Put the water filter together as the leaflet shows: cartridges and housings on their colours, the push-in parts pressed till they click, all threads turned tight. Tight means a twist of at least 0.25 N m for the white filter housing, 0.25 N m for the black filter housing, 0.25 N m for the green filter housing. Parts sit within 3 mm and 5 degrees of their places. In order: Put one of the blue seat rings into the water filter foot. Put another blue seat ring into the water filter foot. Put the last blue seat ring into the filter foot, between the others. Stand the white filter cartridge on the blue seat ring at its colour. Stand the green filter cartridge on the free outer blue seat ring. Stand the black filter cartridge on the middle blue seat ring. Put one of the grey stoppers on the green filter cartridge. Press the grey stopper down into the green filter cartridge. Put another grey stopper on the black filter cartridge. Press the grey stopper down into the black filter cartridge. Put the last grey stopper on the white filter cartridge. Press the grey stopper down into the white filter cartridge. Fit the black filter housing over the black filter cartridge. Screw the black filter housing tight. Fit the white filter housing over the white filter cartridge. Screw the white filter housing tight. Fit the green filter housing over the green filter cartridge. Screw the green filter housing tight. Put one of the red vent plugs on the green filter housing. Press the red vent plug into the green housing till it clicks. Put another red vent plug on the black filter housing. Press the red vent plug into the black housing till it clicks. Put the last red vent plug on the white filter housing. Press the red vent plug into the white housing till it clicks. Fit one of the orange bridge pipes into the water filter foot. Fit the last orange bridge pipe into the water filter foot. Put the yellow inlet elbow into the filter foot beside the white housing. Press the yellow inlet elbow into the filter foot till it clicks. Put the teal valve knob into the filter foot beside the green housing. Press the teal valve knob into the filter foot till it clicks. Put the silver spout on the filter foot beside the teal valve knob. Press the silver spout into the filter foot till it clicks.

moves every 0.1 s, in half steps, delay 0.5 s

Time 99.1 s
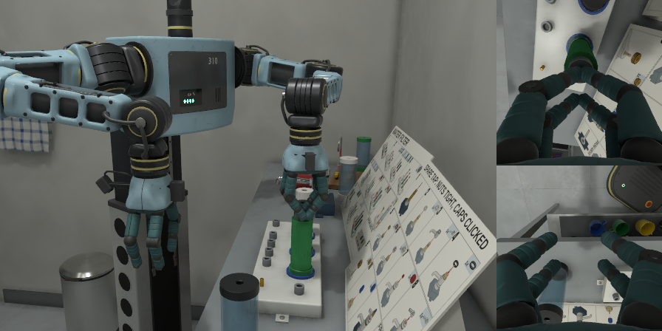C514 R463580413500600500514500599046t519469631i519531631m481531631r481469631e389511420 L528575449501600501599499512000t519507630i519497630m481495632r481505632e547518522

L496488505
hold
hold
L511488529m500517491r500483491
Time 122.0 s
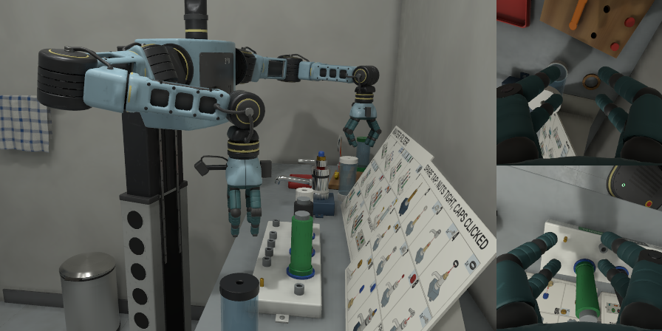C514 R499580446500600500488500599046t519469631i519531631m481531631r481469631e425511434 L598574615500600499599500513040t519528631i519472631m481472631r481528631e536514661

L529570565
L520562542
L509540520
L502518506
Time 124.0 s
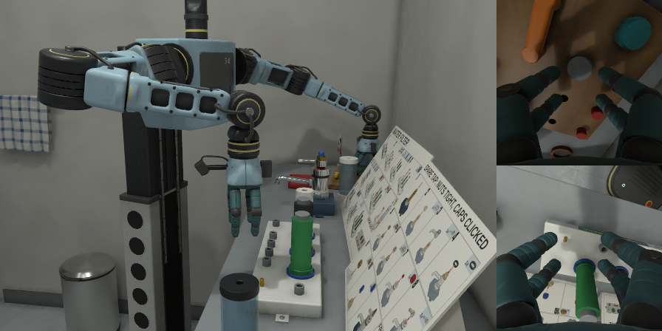C514 R499580446500600500488500599046t519469631i519531631m481531631r481469631e425511434 L611609642500600500599500513040t519528631i519472631m481472631r481528631e541522654

Lt500494500i500506500m500505500r500494500
Lt500488500i500512500m500511500r500488500
L498502501m500511500
Lt500495500i500508500m500506501r500489500
Lt500501499i500503499m500504500
Lt500496499i500506498m500502499r500497499
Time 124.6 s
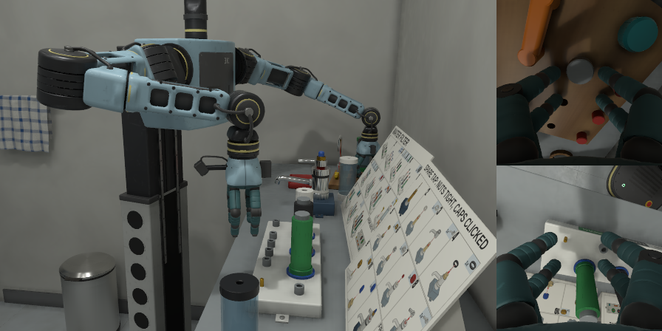C514 R499580446500600500488500599046t519469631i519531631m481531631r481469631e425511434 L611610642500600500599500513040t519528631i519472631m481472631r481529631e542523653

Lt500491497i500512496m500508496r500492496
Lt500487496i500518494m500513494r500487494
L498500501t500487496i500518494m500513495r500487495
L498488501m500508497r500492497
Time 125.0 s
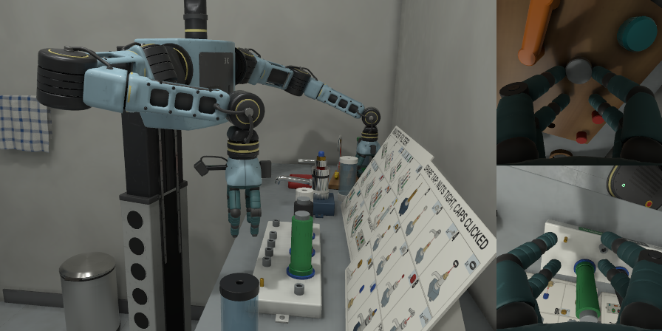C514 R499580446500600500488500599046t519469631i519531631m481531631r481469631e425511434 L611610642500600500599500513027t519520632i519478632m481482631r481517631e542523653

L497472500r500497499
L496448498i500518494m500503499
L493428490
L488408472
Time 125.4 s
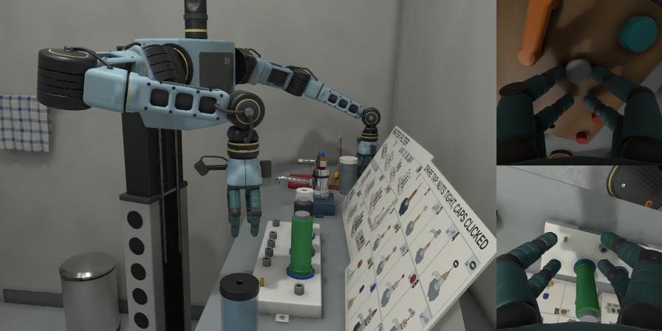C514 R499580446500600500488500599046t519469631i519531631m481531631r481469631e425511434 L611610642500600500599500513024t518519631i519479631m481491627r481508627e542523653

L480396451
L472394429
L466402414
L460414401
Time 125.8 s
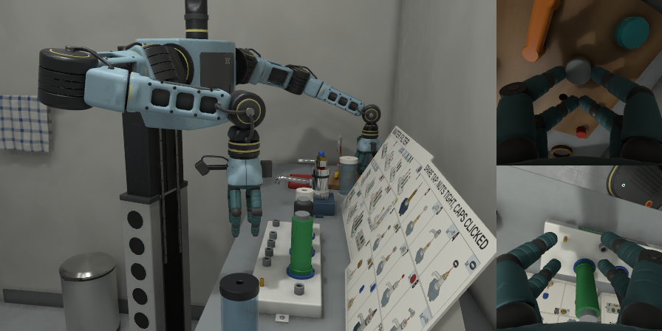C514 R499580446500600500488500599046t519469631i519531631m481531631r481469631e425511434 L611606643500600500599500513024t518519631i519479631m481493626r481506627e541522655

L455426392
L451438385
L448446382
L447452380e529496475
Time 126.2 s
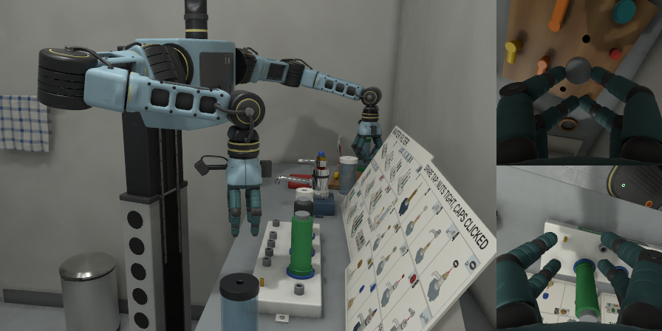C514 R499580446500600500488500599046t519469631i519531631m481531631r481469631e425511434 L607586633501600500599499513024t518519631i519479631m481493627r481506627e536515660

L445458380e534494469
L443464378
L441468378
L439472376
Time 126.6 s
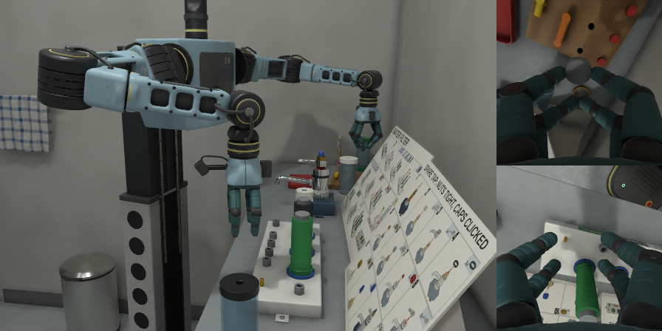C514 R499580446500600500488500599046t519469631i519531631m481531631r481469631e425511434 L599574614501600500599499513024t518519631i519479631m481493627r481506627e538514659

L438476377
L438480377
L436482379
L436486379
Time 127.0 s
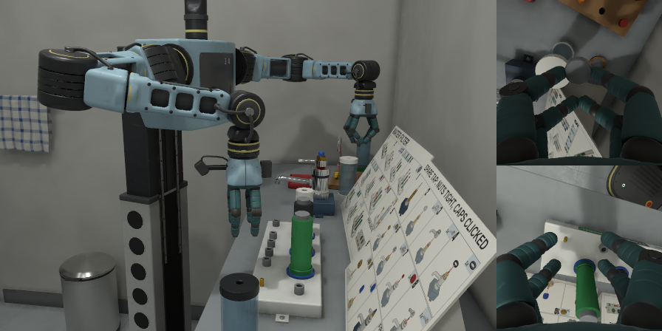C514 R499580446500600500488500599046t519469631i519531631m481531631r481469631e425512434 L591567595501600500599499513024t518519631i519479631m481493627r481506627e542513655

L435490380e541494405
L435492380e535498397
L433494381e528498394
L431498382498502501500
